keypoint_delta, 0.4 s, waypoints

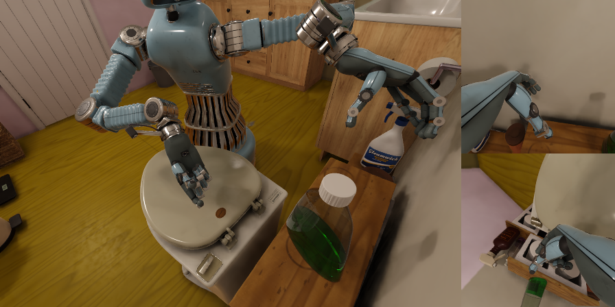R -108 389 291, 49 -27 -83, 14 96 -23, 16, tips 17 61 127, 16 117 128, 6 70 81, -9 63 71, -21 61 63. L 281 245 322, -21 79 -57, -94 0 34, 107, tips 17 -27 126, 25 -151 128, 7 -150 128, -11 -151 122, -28 -152 107. Camera 550, -5 68 73, 100 7 0

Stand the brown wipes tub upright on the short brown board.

R500500500501504499499496501t499500500i500500500m500499501r500500500l501499499 L576607597510490461533507520t500501500i500499499m500500500r500500499l499499499
